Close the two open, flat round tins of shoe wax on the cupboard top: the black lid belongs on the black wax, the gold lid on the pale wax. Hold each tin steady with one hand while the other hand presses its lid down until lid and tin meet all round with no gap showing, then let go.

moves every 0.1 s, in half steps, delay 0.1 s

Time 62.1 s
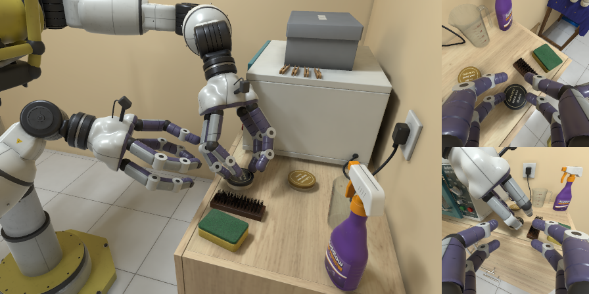C530 R483601410594534505506500400085t529445735i529555735m471555734r471445735e325631341 L519605409524582448409500459038t529533733i529469733m471462735r471539735e475539568

R477504464504482482500e420490427 L497516499t500497499i500505499
R484502468503480480500 L500512500i500501500m500515496r500486496
R492502471503480480500 Lt500504502i500494502m500509498r500491498
R500504473503480480500 L500500500t500515502i500482503m500496499r500503499
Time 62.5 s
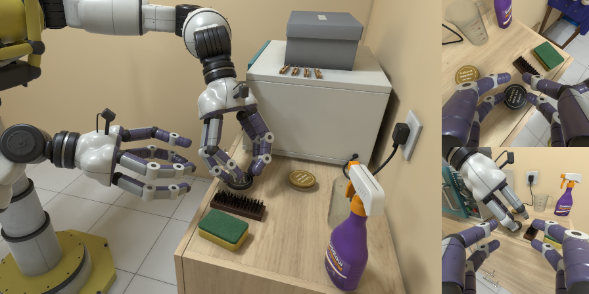C530 R480600405596523516516501401085t529445735i529555735m471555734r471445735e311630329 L519608409524582448409500459026t529528732i529476731m471462735r471539735e475540568

R507504474503480480500 Lt500527503i500470503m500483500r500516500
R507504478503484485500 L500502500497500499500m500480500r500518500
R504502487502490490500 L499510503488504495500i500484501m500485501
L496518506480506492500m500495500r500505500
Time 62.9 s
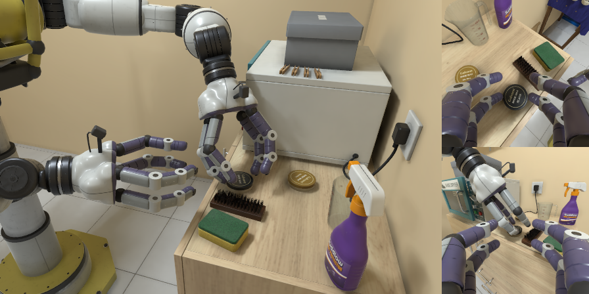C530 R481601400595511529529500404085t529445735i529555735m471555734r471445735e303625319 L519608408524581447409500459075t529552735i529451734m471449735r471551734e475541569

L497520508475508490500
R500500500 L496516506478508491500r500499500
L496510505483508493500
L499504503489504497500
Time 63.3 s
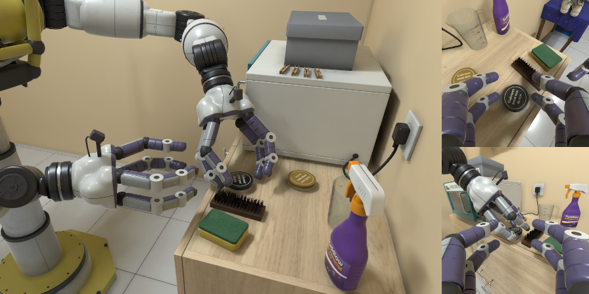C530 R481600400595509531531500405085t529445735i529555735m471555734r471445735e302624317 L518611409526572436407500463084t529555735i529445735m471444735r471556734e473548579

hold
hold
hold
Lt500489500i500511500m500511500r500489500
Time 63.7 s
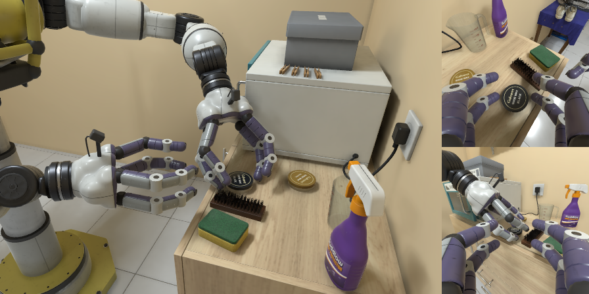C530 R481600400595509530530500405085t529445735i529555735m471555734r471445735e302624317 L518611409526569432406500465084t529555735i529445735m471444735r471556734e472550582

Lt500487500i500512500m500512500r500488500
L500500500t500487500i500512500m500512500r500488500
Lm500500499r500501500
Lt500496500i500506500
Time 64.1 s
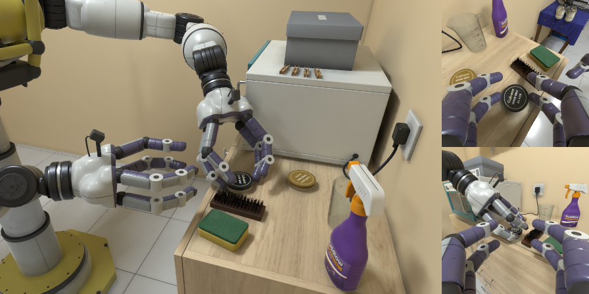C530 R481600400595509530530500405085t529445735i529555735m471555734r471445735e302625318 L518611409526569432406500465059t529542735i529457735m471451735r471548735e472550582

Lt500495498i500507498m500509498r500491498
Lt500488496i500516495m500521495r500479495
Lt500482494i500525492m500532492r500468492
Lt500484495i500522493m500532492r500468492
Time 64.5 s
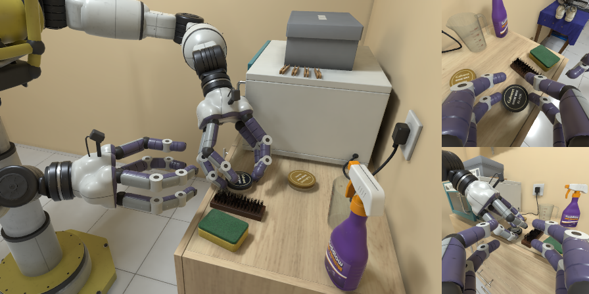C530 R481600400595509530530500405085t529445735i529555735m471555734r471445735e302625318 L518612409525569432406500465038t529532732i529469732m471452734r471548734e472550582

Lt500494498i500510497m500528493r500472493
Lt500516505i500480507m500510500r500491500
Lm500512500r500489500
Lm500514500r500487500
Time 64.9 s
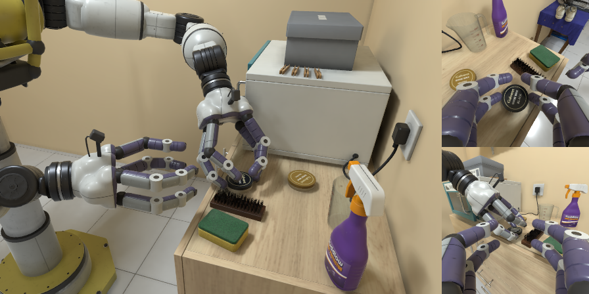C530 R481600400595509530530500405085t529445735i529555735m471555734r471445735e302624318 L518611409526569432406500465041t529535733i529468733m471452736r471548735e472550582

Lm500516499r500485499
L500502500m500518498r500483498
Lt500496500i500505500m500507498r500494498
L500502500m500505498r500496498
Li500505500m500504498
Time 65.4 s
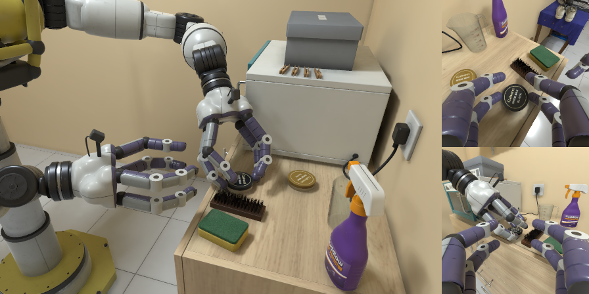C530 R481600400595509530530500405085t529445735i529555735m471555734r471445735e302624318 L518611409526569432406500465047t529536734i529464735m471452737r471548736e472550582

L500500500t500496500i500505500r500496498
Lt500496500i500505500r500497499
Lt500496500i500505500m500504498
Lt500496500i500505500r500498499
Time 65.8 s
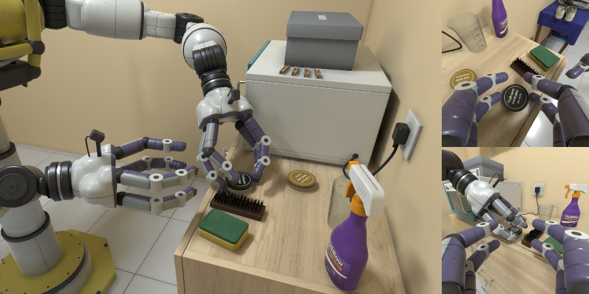C530 R481600400595509530530500405085t529445735i529555735m471555734r471445735e302625318 L518611409526569432406500465035t529531734i529470735m471452736r471549735e472550582

Lt500496500i500505500m500503499r500498499
Lt500496500i500505500m500501499r500498499
Lt500496501i500505500r500499500
Lt500496501i500505500
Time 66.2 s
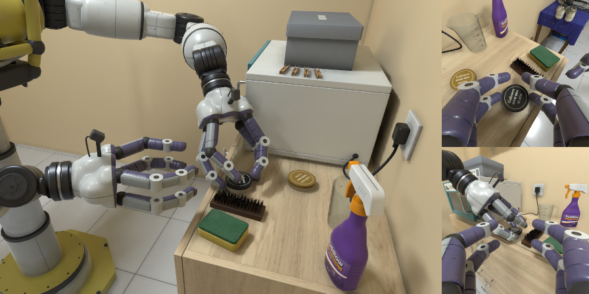C530 R481600400595509530530500405085t529445735i529555735m471555734r471445735e302625318 L518611409526569432406500465025t529526734i529476735m471451735r471550735e472550582

Lt500496500i500505500m500501500
Lt500494500i500505500
Lt500494500i500505500
Lt500495500i500505500m500501500
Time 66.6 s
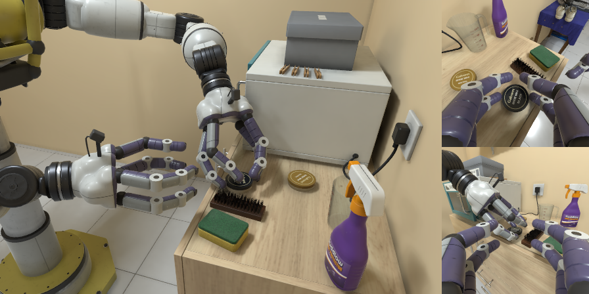C530 R481600400595509530530500405085t529445735i529555735m471555734r471445735e302625318 L518611409526569432406500465013t529520735i529482735m471451735r471550735e472550582

Lt500494500i500505500
Lt500495500i500505500
Lt500495500i500505500
Lt500498500i500501500
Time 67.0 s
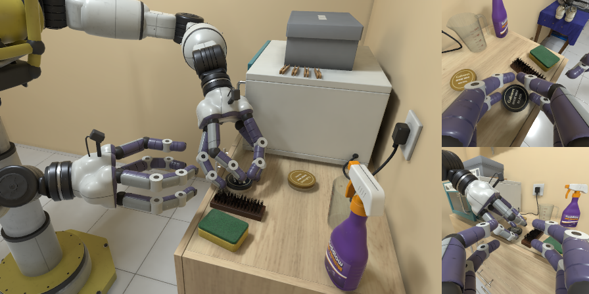C530 R481600400595509530530500405085t529445735i529555735m471555734r471445735e302625318 L518611409526569432406500465000t529513735i529488735m471451735r471550735e472550582

Lt500496498i500506497m500508498r500491498
Lt500489494i500516491m500520495r500480495
Lt500481490i500527485m500531491r500468491
Lt500484492i500524488m500528493r500472493
Lt500491496i500515493m500519496r500481496
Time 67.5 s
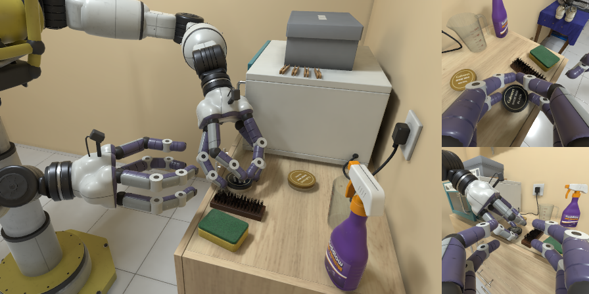C530 R481600400595509530530500405085t529445735i529555735m471555734r471445735e302625318 L518611409526569432406500465000t529510733i529490733m471453734r471547734e472550582

Lt500498498i500506497m500511498r500490498
Lt500503500i500499500m500503500r500497500
Li500498500r500497500
hold
Lt500498499i500502499m500507499r500493499
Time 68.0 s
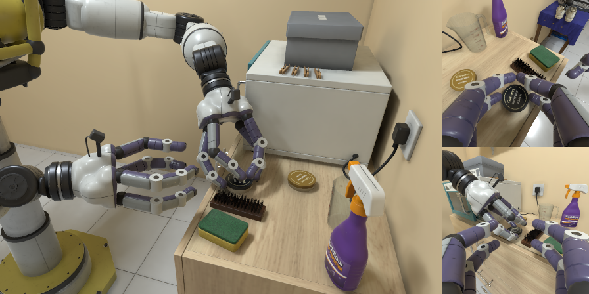C530 R481600400595509530530500405085t529445735i529555735m471555734r471445735e302625318 L518611409526569432406500465000t529513733i529489733m471451735r471548735e472550582

Lt500489495i500515493m500520495r500480495
Lt500481492i500527487m500533491r500468491
Lt500482491i500526486m500534490r500467490
Lt500489495i500518492m500525494r500476494
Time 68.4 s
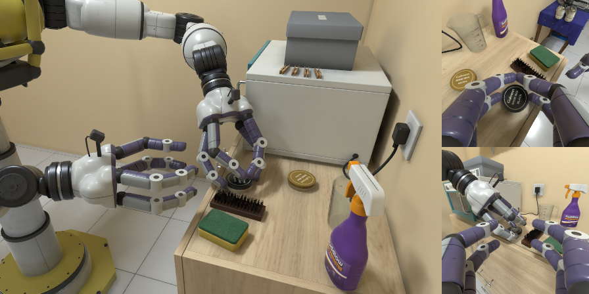C530 R481600400595509530530500405085t529445735i529555735m471555734r471445735e302625318 L518611409526569432406500465000t529510732i529491732m471453734r471547734e472550582

Lt500496498i500509496m500516497r500485497
L500492500t500502500i500501500m500507499r500493499
L500482500t500504501i500496501m500503499r500497500e503486501
L503460501t500504501m500504499e504476503
L507440501t500502500e504470500
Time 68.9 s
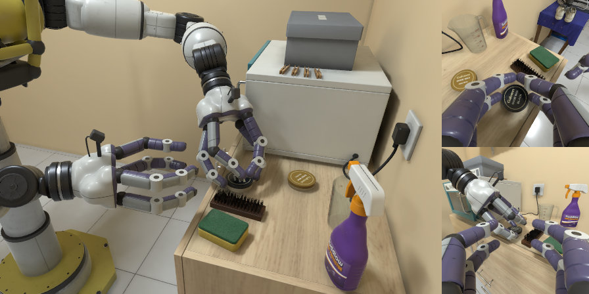C530 R481600400595509530530500405085t529445735i529555735m471555734r471445735e302625318 L518610409526568432406500465000t529513733i529490733m471452735r471548734e472549582

R505500502 L513424503t500492496i500512495m500518496r500483496e505460502
R514500506 L517418503t500482492i500525488m500530492r500470492
R535498511 L521420502t500479491i500529486m500535490r500465490
R554494517e553494520 L521424502t500485494i500522489m500531492r500470492
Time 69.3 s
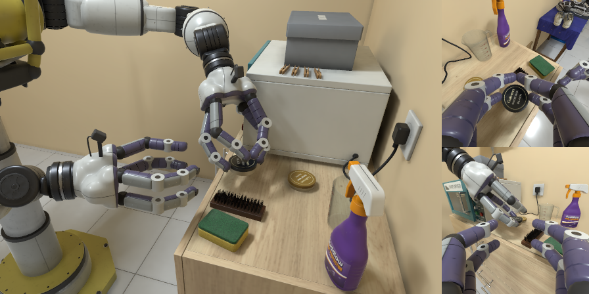C530 R482601400595509530530500405085t529445735i529555735m471555734r471445735e304625318 L520595410526568432406500465000t529512731i529491732m471453734r471547734e473542582

R573492523e572490526 L517440503t500491496i500514494m500522495r500479495
R585492526e582488532 L510458502t500498499i500506498m500513498r500487498
R581492526e577488532 L504476500t500504501i500497501m500505499r500496499
R563494522e559490528 Lt500505501i500495501m500504499r500498499
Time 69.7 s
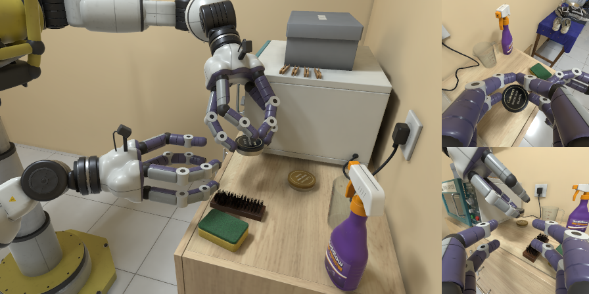C530 R496599405595508531531500405085t529445735i529555735m471555734r471445735e317623323 L523582410525569432406500465000t529511732i529491732m471452734r471547734e474536581

R536494513501502502500e536494518 Li500496501m500504499r500497499
Lt500496499i500505498m500511498r500489498
Lt500486495i500519492m500524495r500476495
Lt500478491i500530485m500535490r500464490
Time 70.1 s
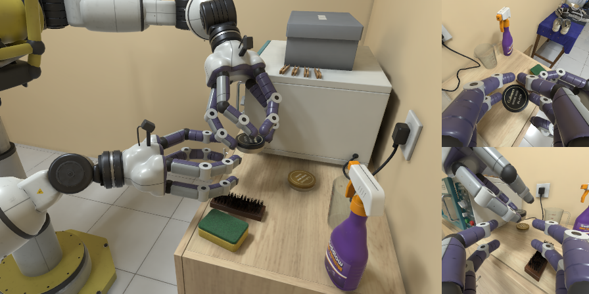C530 R505598408595509530530500405085t529445735i529555735m471555734r471445735e326622327 L524581410525569432406500465002t529515733i529488733m471452734r471548734e474535581

Lt500484493i500522489m500531492r500469492
R502500499 Lt500491496i500514494m500522495r500478495
Lt500498498i500505497m500513497r500487497
Lt500504501i500497501m500504499r500496499
Lt500504501i500495502m500503499r500497500
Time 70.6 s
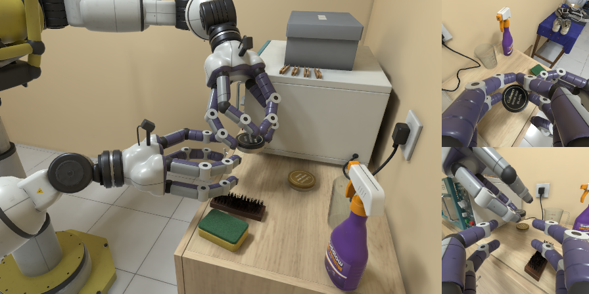C530 R505598408595509530530500405085t529445735i529555735m471555734r471445735e326622327 L524581410526569432406500465000t529512732i529491732m471453734r471547734e474535581

Lt500503501
Lt500497499i500504498m500511498r500490498
Lt500487494i500519491m500524494r500476494
Lt500479491i500530485m500536490r500465490
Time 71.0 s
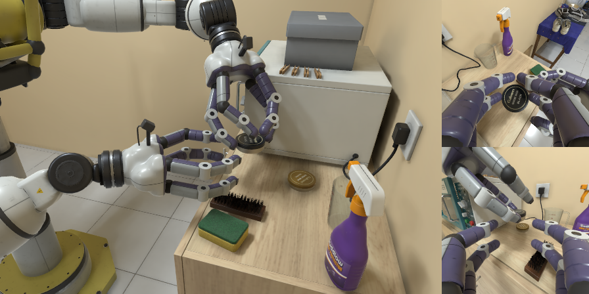C530 R505598408595509530530500405085t529445735i529555735m471555734r471445735e326622327 L524581410526569432406500465001t529515733i529487733m471452734r471548735e474535581

Lt500484493i500522489m500531492r500470492
Lt500491496i500513494m500522495r500478495
Lt500498499i500505498m500513498r500487498
Lt500504501i500497501m500504499r500496499
Lt500504501i500495502m500503499r500497499
Lt500503501r500497499
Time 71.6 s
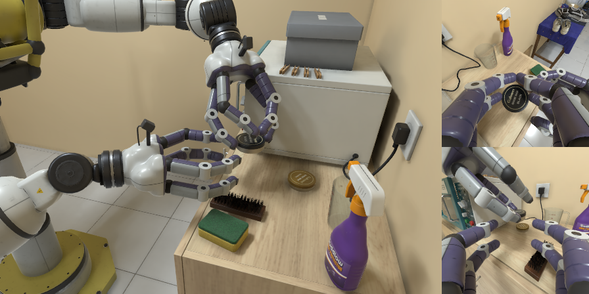C530 R505598408595509530530500405085t529445735i529555735m471555734r471445735e326622327 L524581410526569432406500465000t529513732i529491732m471452735r471548734e474535581

Lt500496499i500504499m500511498r500490498
Lt500486495i500519492m500524495r500476495
Lt500479491i500530485m500535490r500465490
Lt500485493i500523489m500530492r500469492
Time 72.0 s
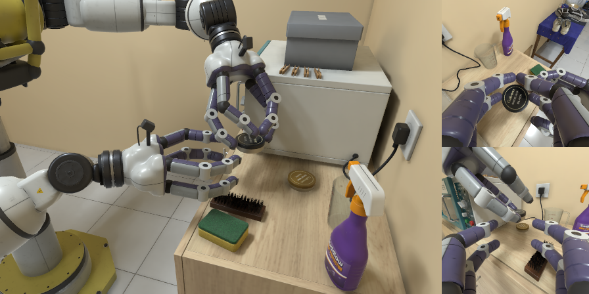C530 R505598408595509530530500405085t529445735i529555735m471555734r471445735e326622327 L524581410526569432406500465000t529512732i529490732m471453734r471548734e474535581

Lt500491496i500514493m500522495r500478495
Lt500498499i500505498m500513498r500487498
Lt500504501i500497501m500504499r500496499
Lt500505501i500495501m500503499r500497499
Li500496501r500497499
Lt500496499i500505498m500511498r500490498
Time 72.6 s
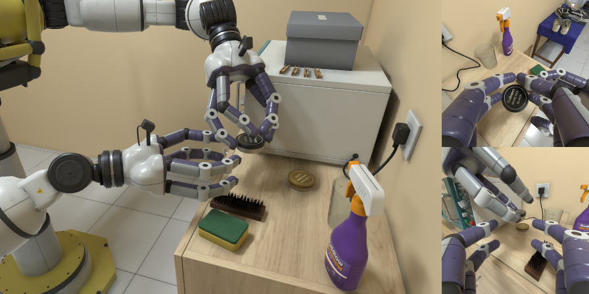C530 R505598408595509530530500405085t529445735i529555735m471555734r471445735e326622327 L524581410526569432406500465003t529516733i529487733m471452734r471548734e474535581

Lt500486495i500519492m500524495r500477495
Lt500478490i500530485m500536490r500465490
Lt500484493i500522489m500531492r500469492
Lt500491496i500514494m500522495r500478495
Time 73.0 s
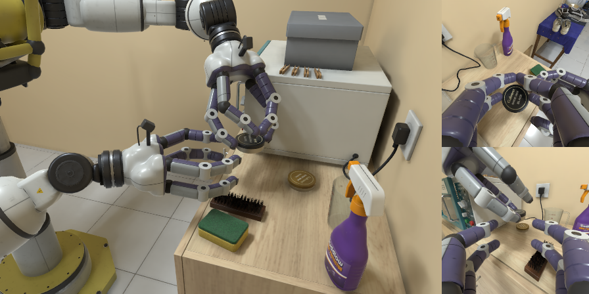C530 R505598408595509530530500405085t529445735i529555735m471555734r471445735e326622327 L524581410526569432406500465000t529511732i529491732m471453734r471547734e474535581

Lt500498499i500505498m500513498r500487498
Lt500504501i500497502m500504500r500496500
Lt500504501i500495502m500503499r500497500
Lt500503501
Lt500497499i500503498m500509498r500491498
Lt500487495i500517492m500522495r500478495
Lt500479490i500529485m500535490r500465490
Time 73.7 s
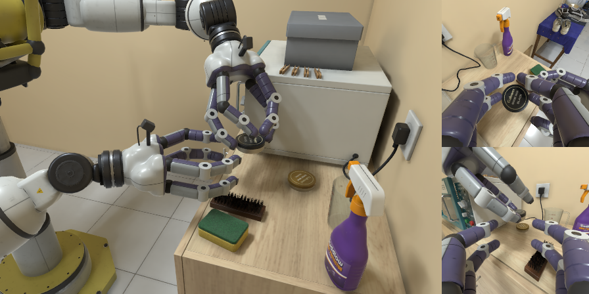C530 R505598408595509530530500405085t529445735i529555735m471555734r471445735e326622327 L524581410526569432406500465002t529515733i529487733m471452734r471548735e474535581

hold
Lt500488494i500518491m500527493r500473493
Lt500494497i500510496m500518496r500482496
Lt500501500i500502500m500510498r500491498
R506500504 Lt500505501i500495502m500503499r500498499
R524500508 Li500495502
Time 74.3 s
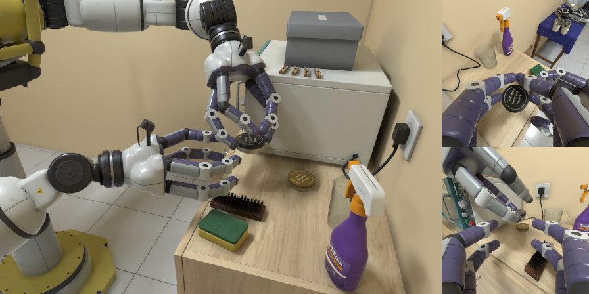C530 R505598408595509530530500405085t529445735i529555735m471555734r471445735e326622327 L524581410526569432406500465000t529512732i529491732m471453734r471547734e474535581

R542500512499500498500
R554500517 Lt500494498i500507497m500513498r500486498
R552500518500500500500 Lt500484494i500521490m500526494r500474494
R543500514 Lt500479491i500530485m500535490r500465490
